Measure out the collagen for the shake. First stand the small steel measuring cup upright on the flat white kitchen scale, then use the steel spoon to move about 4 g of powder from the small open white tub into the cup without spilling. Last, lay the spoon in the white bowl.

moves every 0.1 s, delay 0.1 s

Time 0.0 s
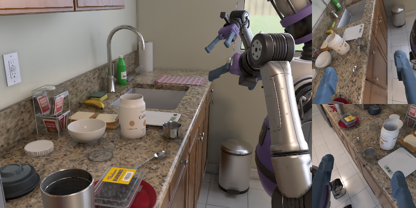C518 R565546588444555438444531577100e636578654 L552551460483552584597523506100e572594378

hold
L498503503
L494508509500500499492
L489516517500501498500
L484523524499501497493
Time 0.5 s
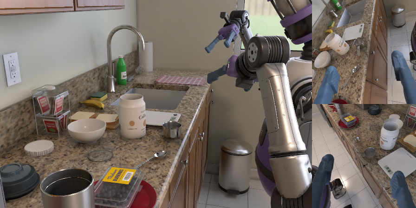C518 R565546588444555438444531577100e636578654 L551554463483552584597522506092e572594378

L480528528499501496500
L479530530499501496493
L479530532500501496500
L478530532500501496494e484507513
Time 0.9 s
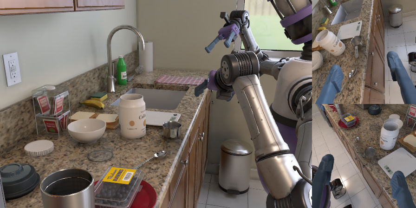C518 R565546588444555438445530577100e636578654 L542567476489554583599516503078e571595379

L478530532499501497500e480513519
L478531532499501497493e480516523
L478530532500501496500e481518525
L478530532500500496494e482519527
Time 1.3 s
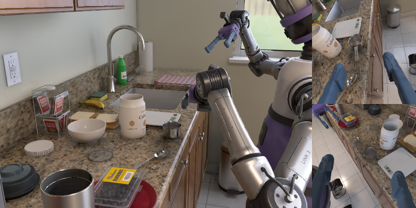C518 R565546588444555438445530577100e636578654 L532580490494556583599510500066e563599387

L478530532499500497500
L478531532499501497494
L479530530499501496500
L480528529499501496500
